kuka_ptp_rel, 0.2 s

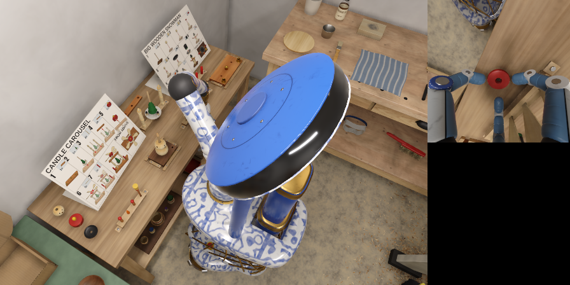R joints 15 40 -37 117 41 37 -79, 346 -290 21, 0 0 -100, 100 -2 0, 50, tips 0 -33 134, 28 17 134, -28 17 134. Torso joints 538. Base. Camera -130 453 1281, 25 -45 -86, -87 -48 0

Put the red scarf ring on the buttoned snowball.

PTP_REL {A1 1.21, A2 1.40, A3 1.63, A4 -0.07, A5 1.33, A6 -1.51, A7 -1.05}
GRIP(50.2)
